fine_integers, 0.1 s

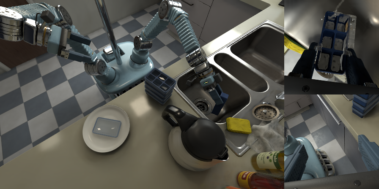R 317 -205 1022, 29 72 -63, 93 -37 0, 92. L 736 193 805, 87 0 -49, -26 85 -46, 51. Camera 782 -225 1368, -43 21 -88, 55 83 -7
31737,-20493,102176,-20477,-13890,-9742,9179,73591,19338,80477,-5752,20202,-3384,5060

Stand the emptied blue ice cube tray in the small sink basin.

31731,-20502,102177,-20476,-13889,-9743,9179,73331,19580,80148,-8099,19951,-4462,4746
